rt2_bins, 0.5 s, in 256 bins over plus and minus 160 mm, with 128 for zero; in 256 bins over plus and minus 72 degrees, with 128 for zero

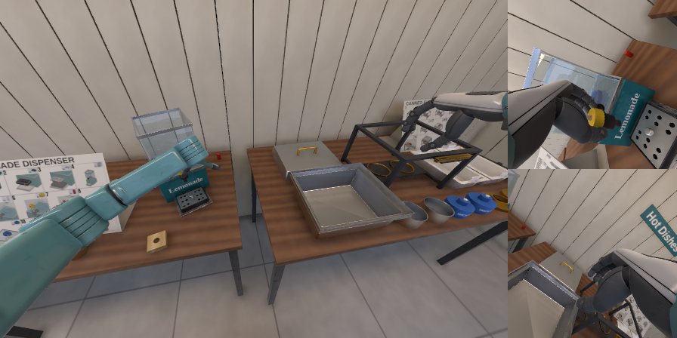R 553 -337 403, 30 8 -95, 92 25 31, 47, tips 15 16 125, 21 78 126, 4 78 125. L 613 332 184, 0 45 -89, -91 -38 -19, 42, tips 15 -18 124, 21 -75 126, 4 -76 126. Base. Head 6 40. Camera 156 10 603, 76 9 -65, 11 -99 0

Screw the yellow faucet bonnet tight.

0 128 128 128 128 128 128 130 128 128 128 128 128 128 128 128 128 128 128 128 128 128 132 198 128 120 127 128 135 127 128 133 128 128 128 128 128 128
